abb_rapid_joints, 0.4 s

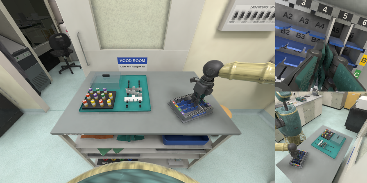R joints 125 53 52 117 104 74 24, 657 -266 62, 1 0 -100, 51 -86 1, 2. Torso joints 558. Head 11 42. Camera 133 15 553, 73 14 -66, 19 -98 0
MoveAbsJ [125.2,53.2,51.8,116.6,104.4,73.6,23.9], vmax, fine, tool0;
g_MoveTo 2.2;
Set_torso [557.6];
Set_head [10.7,41.6];

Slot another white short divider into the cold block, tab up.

MoveAbsJ [124.8,53.3,51.4,116.8,103.7,72.9,24.1], vmax, fine, tool0;
g_MoveTo 0.0;
Set_head [10.8,41.6];
